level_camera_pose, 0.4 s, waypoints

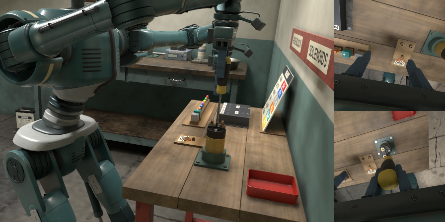R 157 148 864, 0 100 1, -29 1 -96, 29. L 193 246 1084, -1 100 1, -26 1 -97, 78. Base. Camera 428, 2 30 96, 100 -6 0
R539537466500600501471501404029 L548561521499600501474501403078 B500500500

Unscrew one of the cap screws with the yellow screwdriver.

R539537466500600501407501462000 B501499500
